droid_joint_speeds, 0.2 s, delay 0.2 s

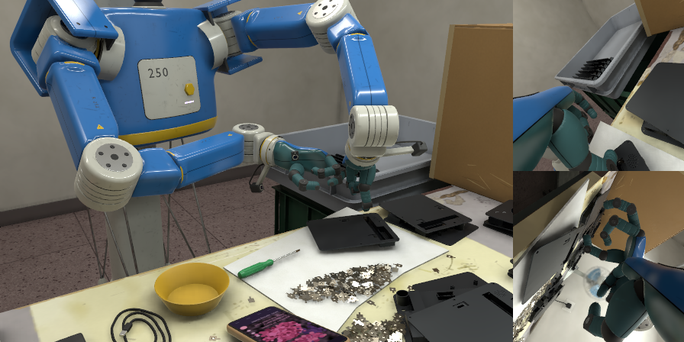R joints 51 23 -77 110 -33 -90 11, 564 25 857, 83 -53 -18, 56 82 14, 5, tips 18 32 107, 18 62 108, 6 43 74. L joints 97 26 -117 63 -58 98 8, 561 150 789, 1 10 -99, 79 -61 -6, 34, tips 15 -10 115, 15 -84 116, 6 -34 76. Torso joints 501. Base. Camera 1022 -606 1155, -67 66 -33, 70 71 0

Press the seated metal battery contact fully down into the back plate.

[0.00, 0.00, 0.00, 0.00, 0.00, 0.00, 0.00, 0.95, 0.000, 0.000, 0.000, 0.000, 0.000, 0.000, 0.000, 0.000, 0.000, -0.03, -0.02, 0.00, -0.02, -0.01, -0.02, 0.00, 0.64, 0.000, 0.000, 0.000, 0.000, 0.000, 0.000, 0.000, 0.000, 0.000, 0.000, 0.000, 0.000, 0.00]
